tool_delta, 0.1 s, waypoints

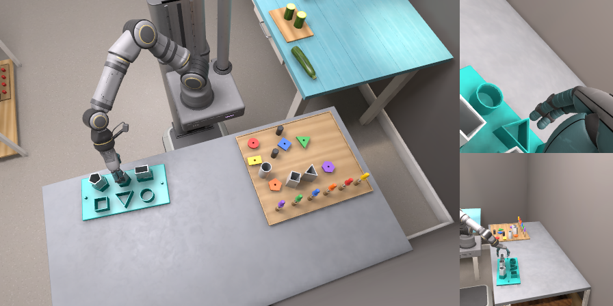R -351 1032 389, 1 100 -1, 24 -1 -97, 58, tips 12 3 105, 20 74 106, 6 73 106. Base. Camera 1988, 4 91 41, 100 -4 0

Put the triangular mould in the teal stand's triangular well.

R606523474501501490505t500498500i500503500m499504499 B500500500
